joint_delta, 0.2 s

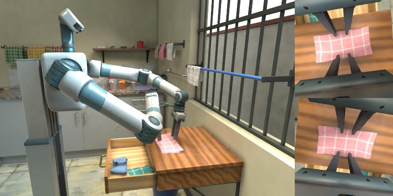R joints 56 18 -74 107 50 -101 80, 546 -15 861, 17 0 -99, 0 -100 0, 34. L joints 81 6 -103 66 95 -78 -121, 647 -17 862, -14 0 -99, 0 100 0, 34. Torso joints 772. Base. Camera 303 -1086 1372, 16 96 -23, 99 -16 -1

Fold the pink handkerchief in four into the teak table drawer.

R500500500499500500499500 L500500500501499501501500 B500500500
